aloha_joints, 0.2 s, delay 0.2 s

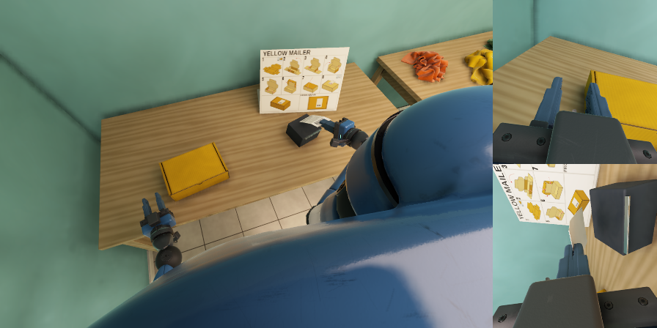R joints 66 7 94 65 -79 17, 450 -553 175, 92 12 -37, -37 -5 -93, 0. L joints -19 -32 112 -96 -22 101, 439 182 139, 99 6 -12, 6 -100 2, 35. Torso joints 724. Base. Camera 89 -27 831, 43 -20 -88, -42 -91 0
[-0.331, -0.557, 1.948, -1.679, -0.391, 1.758, 0.37, 1.147, 0.120, 1.648, 1.132, -1.375, 0.299, 0.00, 0.724, 0.000, 0.000, 0.000]

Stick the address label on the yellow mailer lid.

[-0.342, -0.545, 1.954, -1.595, -0.407, 1.683, 0.37, 1.124, 0.099, 1.688, 1.101, -1.371, 0.345, 0.00, 0.724, 0.000, 0.000, 0.000]
